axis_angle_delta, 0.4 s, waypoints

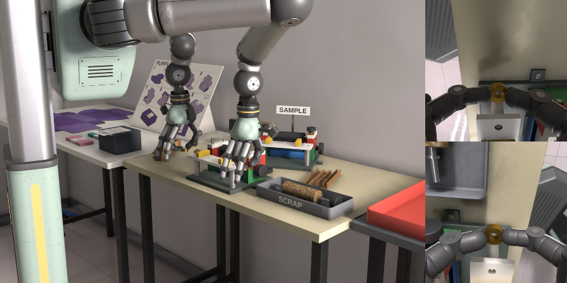R 420 -153 78, 0 1 -100, -88 -47 0, 13, tips 0 -18 128, 23 79 145, 0 13 130, -23 78 145. L 332 99 79, 5 -1 -100, 97 25 4, 12, tips 0 17 129, 23 -79 145, 0 -12 131, -23 -77 145. Base. Camera -175 -1300 485, 38 89 -25, 92 -40 -1

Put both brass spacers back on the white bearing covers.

right position: 2.4 4.4 6.2; rotation: 0.15 -0.34 0.93 7.2; gripper: 0.0; thumb: 0.0 0.3 -0.1; index: 0.0 0.1 0.0; middle: 0.0 -0.5 -0.2; ring: 0.0 0.0 0.0
left position: 4.8 -2.0 6.1; rotation: 0.13 -0.28 -0.95 31.2; gripper: 0.0; thumb: 0.0 -0.4 -0.2; index: 0.0 0.0 0.0; middle: 0.0 0.6 -0.3; ring: 0.0 0.0 0.0
base: 0.0 0.0 0.0
